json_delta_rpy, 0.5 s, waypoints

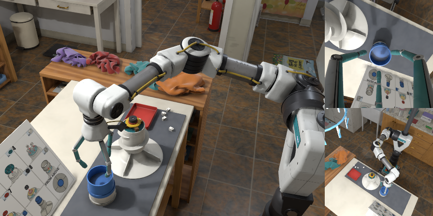R 652 96 171, 0 0 -100, 21 98 0, 85, tips 0 -50 200, 42 24 199, -42 25 199. Base. Camera 322 717 979, 15 -76 -63, -97 -23 4

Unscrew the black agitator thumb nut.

{"arm": {"position": {"x": -15.3, "y": -59.1, "z": 56.7}, "rotation": {"roll": 0.1, "pitch": -0.1, "yaw": -63.7}, "grip": 0.31, "thumb": {"thumb_x": 0.0, "thumb_y": 15.3, "thumb_z": 0.1}, "index": {"index_x": -12.3, "index_y": -6.7, "index_z": 0.1}, "middle": {"middle_x": 12.5, "middle_y": -6.7, "middle_z": 0.1}}}
